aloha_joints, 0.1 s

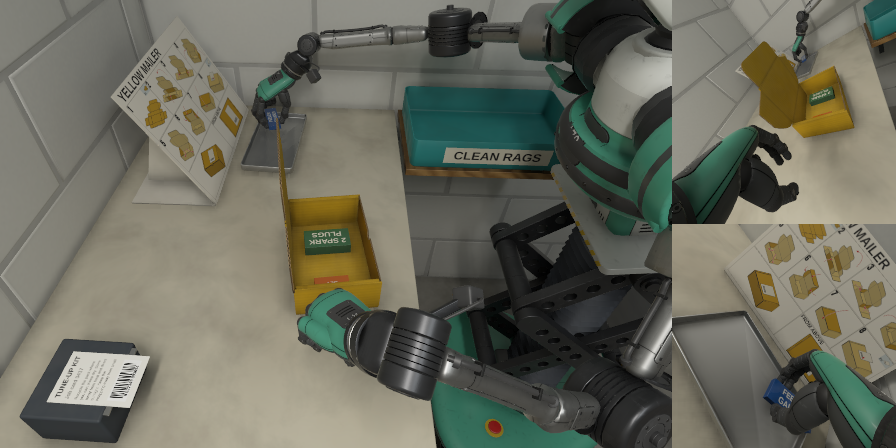R joints 79 42 -74 38 95 -46 -35, 697 -416 41, 3 -9 -100, 93 35 0, 27, tips 15 27 124, 23 69 125, 6 68 125, -10 41 57, -22 41 52. L joints 26 31 14 104 68 -98 -42, 494 307 141, 8 -12 -99, -61 78 -14, 32, tips 15 -23 125, 24 -70 126, 6 -70 125, -10 -40 66, -21 -39 60. Torso joints 228. Base. Camera 493 627 670, 2 -72 -69, -100 -4 2
[0.458, 0.546, 0.253, 1.821, 1.187, -1.710, -0.735, 0.33, 0.015, -0.023, 0.125, 0.024, -0.070, 0.126, 0.006, -0.070, 0.125, -0.010, -0.040, 0.066, -0.021, -0.039, 0.060, 1.386, 0.731, -1.300, 0.668, 1.654, -0.799, -0.603, 0.28, 0.015, 0.027, 0.124, 0.023, 0.069, 0.125, 0.006, 0.068, 0.125, -0.010, 0.041, 0.057, -0.022, 0.041, 0.052, 0.228, 0.000, 0.000, 0.000]

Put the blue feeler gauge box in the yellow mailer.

[0.456, 0.545, 0.252, 1.819, 1.186, -1.708, -0.737, 0.33, 0.015, -0.023, 0.125, 0.023, -0.070, 0.126, 0.006, -0.070, 0.125, -0.010, -0.040, 0.065, -0.021, -0.039, 0.059, 1.471, 0.852, -1.389, 0.929, 1.616, -0.845, -0.436, 0.13, 0.017, 0.042, 0.120, 0.022, 0.060, 0.123, 0.006, 0.060, 0.122, -0.011, 0.042, 0.056, -0.021, 0.041, 0.052, 0.229, 0.000, 0.000, 0.000]
